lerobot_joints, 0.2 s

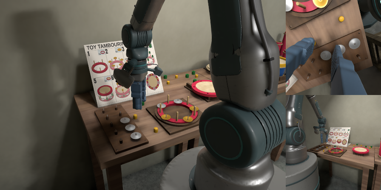R joints -18 14 129 3 39 -45, 394 124 102, -4 2 -100, -86 50 5, 41. Torso joints 45. Camera -230 273 491, 85 -23 -48, -27 -96 -1
{"j1.pos": -17.6, "j2.pos": 13.7, "j3.pos": 129.4, "j4.pos": 3.1, "j5.pos": 38.9, "j6.pos": -44.6, "grip.pos": 46, "t1.pos": 45.2}

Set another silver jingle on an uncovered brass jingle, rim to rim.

{"j1.pos": -19.7, "j2.pos": 14.7, "j3.pos": 130.7, "j4.pos": 4.7, "j5.pos": 36.3, "j6.pos": -34.4, "grip.pos": 46, "t1.pos": 45.2}
